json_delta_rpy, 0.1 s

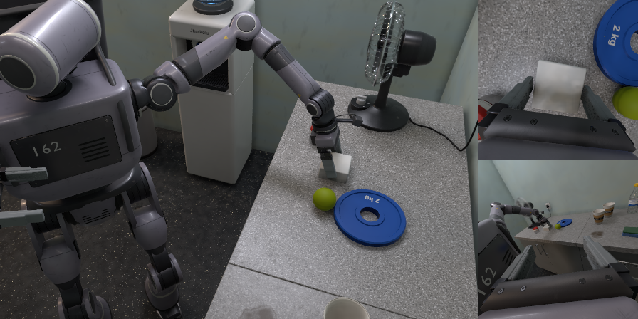R 314 -74 281, 20 97 -15, 97 -22 -12, 94. L 295 689 37, 24 23 -94, 71 -70 1, 94. Camera 989 41 888, -66 32 -68, 44 90 0

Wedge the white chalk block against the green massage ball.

{}
